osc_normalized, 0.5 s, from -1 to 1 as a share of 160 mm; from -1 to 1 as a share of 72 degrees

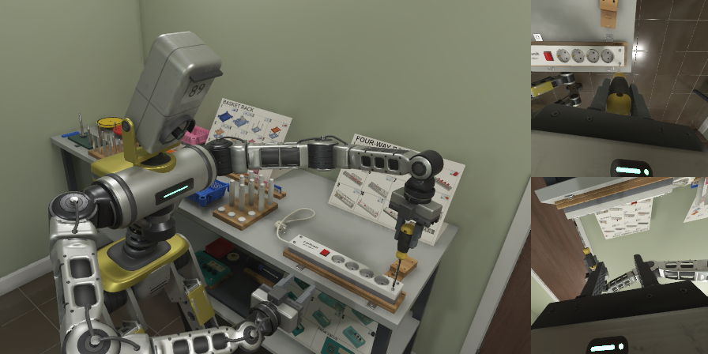R 426 105 146, 1 100 0, -100 1 -1, 50. L 581 346 225, 0 0 -100, 97 -23 0, 33. Base. Camera 774 -537 793, -53 72 -45, 79 61 5

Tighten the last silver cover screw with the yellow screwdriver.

[0.000, 0.000, 0.000, 0.000, 0.000, 0.000, 0.09, -0.005, -0.001, -0.031, 0.000, -0.001, 0.560, 0.59, 0.000, 0.000, 0.000]
